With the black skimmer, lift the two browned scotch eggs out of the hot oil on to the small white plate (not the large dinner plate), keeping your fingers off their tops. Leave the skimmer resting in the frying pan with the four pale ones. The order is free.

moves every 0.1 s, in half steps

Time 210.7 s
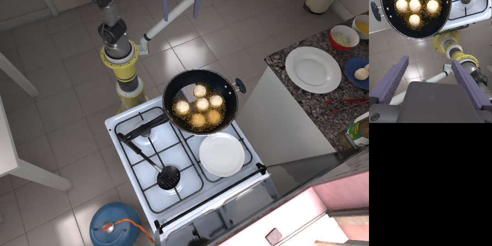C567 R504643398500600500401500485080e445605432

R500500500500500500460
R495506495498498498500
R487516488496496498500
R477534475493494495500
R465552459487490490500
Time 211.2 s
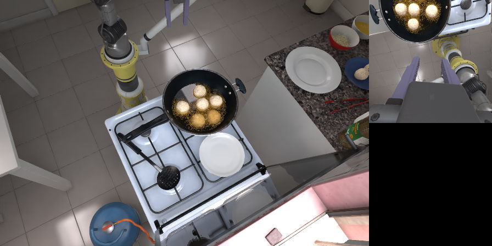C567 R500648394504600496402503481040e441605434

R454564450483486488500
R449570445481486488500
R447572445481486488500
R449570445481484488500
R449570445481484488500
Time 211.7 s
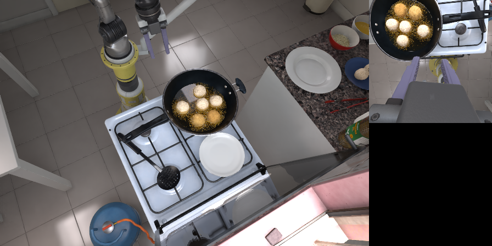C567 R486668379517597481406510466040e428606445

R449570445481486488500
R449570443481486488500
R449570443481484488500
R451570445481484488500
R451570445481484488500
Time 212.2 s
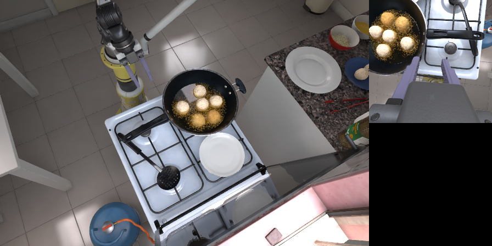C567 R474685366532590470413515453040e431608450

R451568445481484488500
R450566447481486490500e520516452
R448568447481486490500e512524441
R448568447481484490500
R450568447481484488500
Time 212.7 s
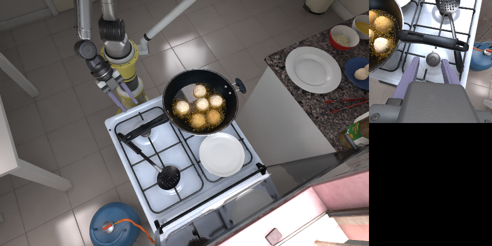C567 R458706350548579461423516438040e435613435

R451568445479484487500
R451568445479484489500
R452568448481486490500
R466566451483488490500
R488564454487490492500
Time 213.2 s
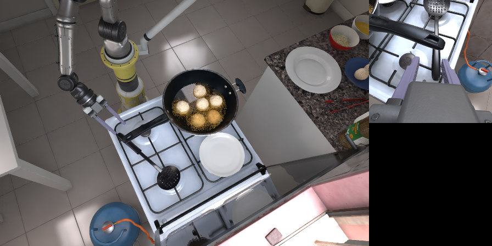C567 R447725336562566457434513426040e425627410

R512560457492494497500
R533554462496498499500
R538542471
R529530479500500500500
R516516488
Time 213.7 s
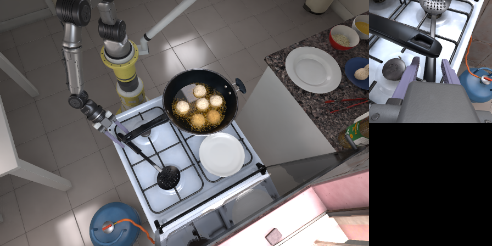C567 R454737327564564457436512424040e425637397

R506506497
hold
hold
R507506495
R514516488
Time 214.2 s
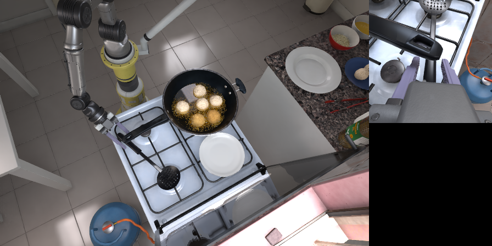C567 R455738326563564456436512424040e425638396

R520524484
R522526483
R518520486
R511510491
hold
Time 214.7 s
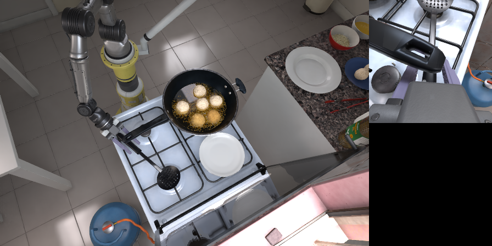C567 R460743323563564456436512424040e427643391

hold
R500500500500500500460
hold
hold
hold
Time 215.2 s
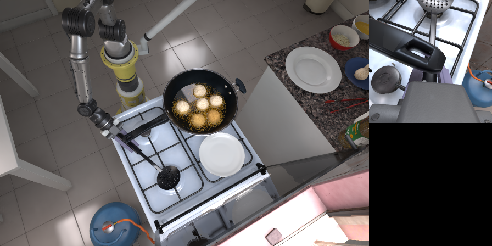C567 R460743323563564456436512424022e427643391

hold
hold
R496494501
R490486501
R474476497
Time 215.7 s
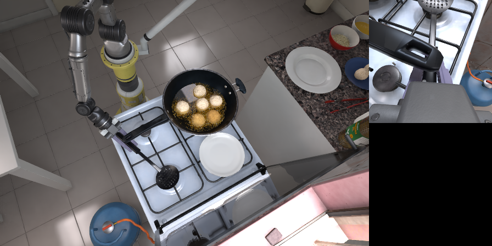C567 R458741323563564457436512424022e427642392

R454468494
R439466488
R432462483
R439450486
R457436492
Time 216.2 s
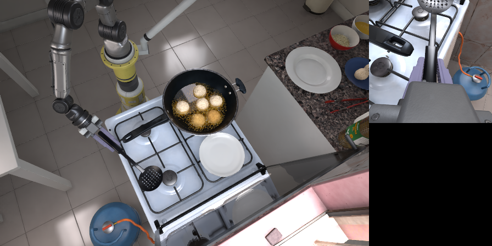C567 R442729320563564457436512424022e420637394

R480426501502500502500
R502426516506500503500
R525434541514500504500
R540444566524498505500
R547450577530498506500
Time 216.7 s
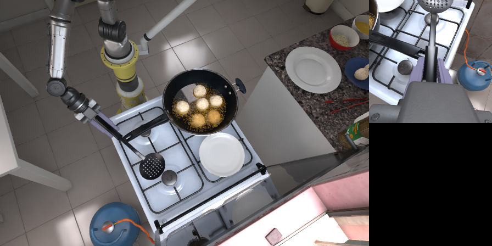C567 R447711330560572466435519426022e425624406

R552452579531498508500
R556452580531496508500
R556452580531496506500
R557454576531496506500
R557454574533498508500
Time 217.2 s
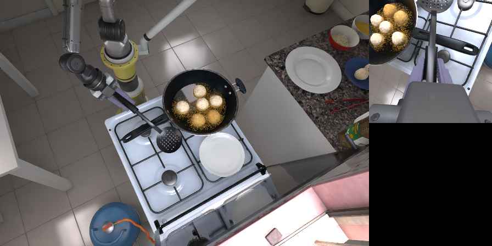C567 R462698352554583490435535433022e433614422

R557454572533498508500
R558456568531498506500
R560460566531498506500
R560464564531498506500
R561470560533498506500
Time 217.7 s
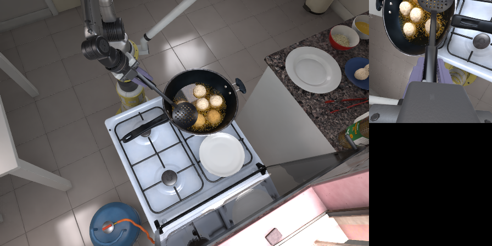C567 R478688370547587517432548444022e436611428

R561478558533498508500
R561484556531498508500
R558488552530498506500
R545490540524498503500
R529494526516498502500
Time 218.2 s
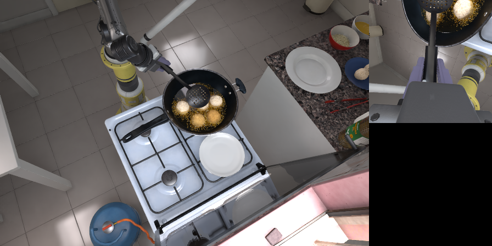C567 R492684384541582540430556456022e441610424

R515498512
hold
hold
hold
R500510488502498498500
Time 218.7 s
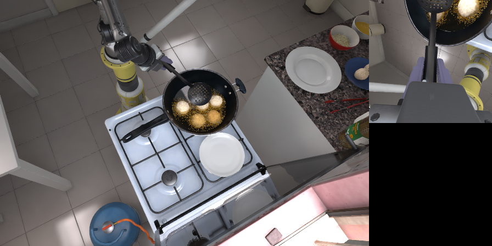C567 R493684384540582541430557457022e441611423

R497522477504498499500
R496536471508498499500
R496542467508498499500
R496542467
R496536471
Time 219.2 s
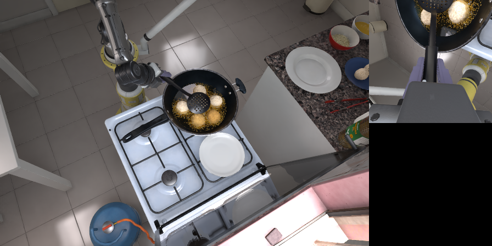C567 R492694376540579547431560459022e445615410

R497532475
R499530480494500499500
R500530482486502500500
R504528488479502503500
R509524493475502503500
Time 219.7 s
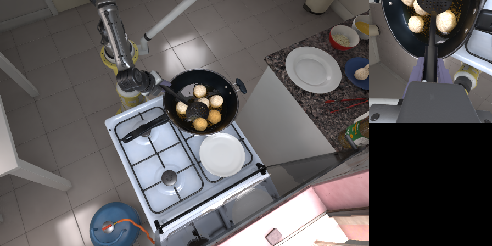C567 R493702372539584538430554453022e446616408

R508516499471500502500
R506512503471500502500
R503508508471500502500
R502506512471500502500
R502506512471500502500
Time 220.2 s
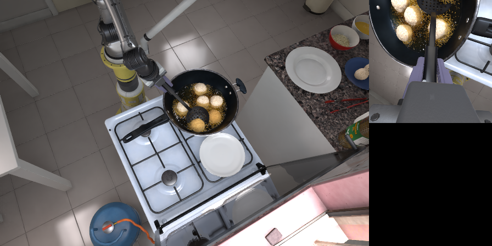C567 R494705374536592514429538441022e443613421

R502508514469500502500
R502510516469500502500
R500512514467500504500
R500512514467500504500
R500508512465500504500
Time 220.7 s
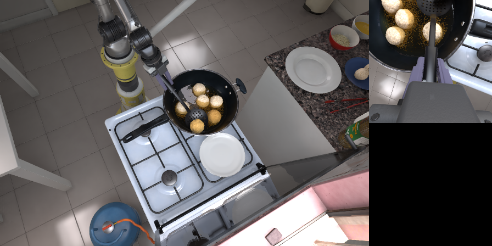C567 R494709378532594486427515433022e437612435

R501502510466498502500
R498486502470494500500
R493472495476490499500
R487464488486486500500
R488466484494486499500
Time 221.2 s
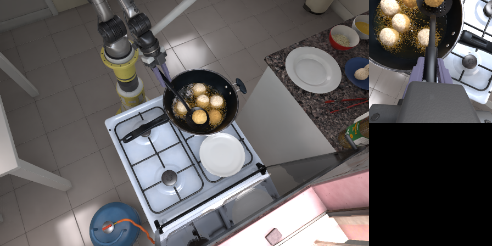C567 R492703377533589470433500425022e430612444

R491478489
R497492496498498498500
hold
hold
hold
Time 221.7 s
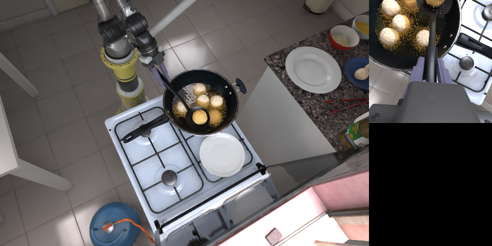C567 R491702376534589471435500424022e429612445

hold
hold
R500494500497500496500
R501488494495498495500
R504482472495494495500
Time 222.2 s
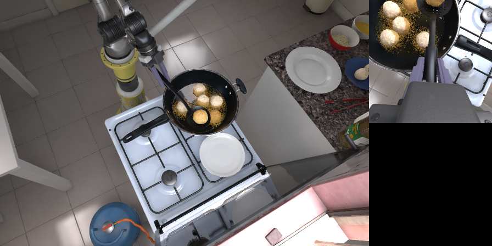C567 R491700375536588469436499423022e429612446

R507476446494490497500
R508472420498486504500
R510472405499482508500
R515476397501482506500
R515482397501482506500
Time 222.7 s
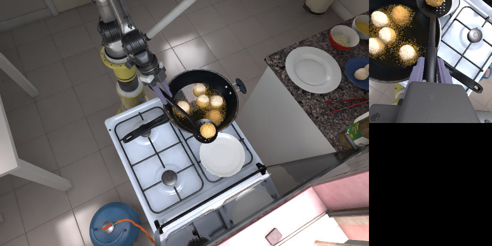C567 R494694351536590476449498414022e440611430

R515492397499482506500
R515504401499484506500
R513526415501482506500
R508546435501480508500
R508552457499482510500
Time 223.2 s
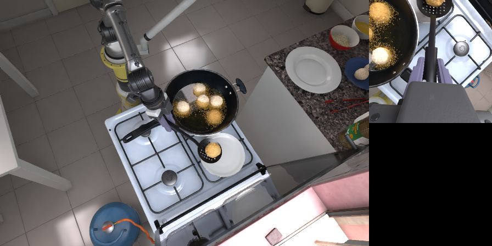C567 R497701329531594485466496406022e450618404

R509550477496486514500
R516536498495490520500
R523516511493494521500
R525496513489498521500
R521488513488498519500
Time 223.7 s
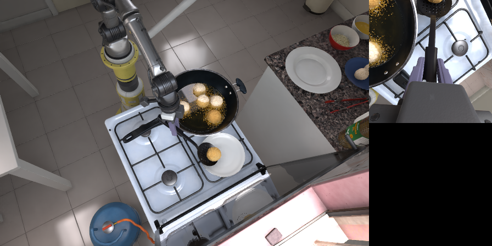C567 R502706329512597480474484405022e458622400

R519484510490498515500
R517482508492498513500
R513482506492498513500
R511484505493498511500
R511484505495498511500
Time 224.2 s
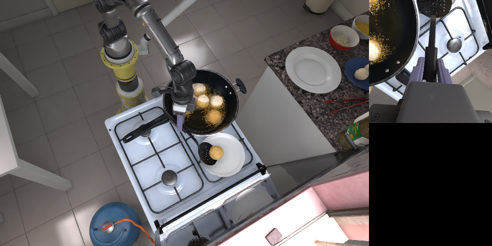C567 R506702331499596474479474406022e463621403

R511484505495500511500
R513482506494500513500
R514480504494500517500
R512478504495500520500
R510478503495500520500
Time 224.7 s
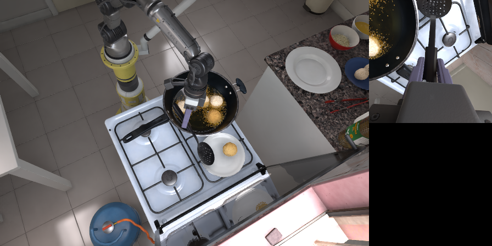C567 R509696332484594469483466407022e469623403

R506482501496500516500
R504486501498500512500
R502492500499500506500
hold
hold
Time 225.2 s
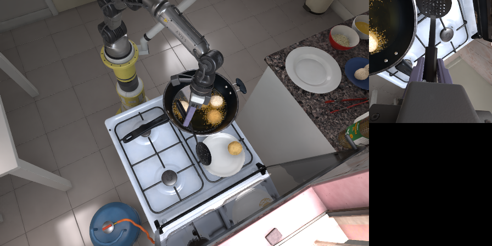C567 R510694332477592467486464408022e472624402

hold
hold
hold
hold
hold
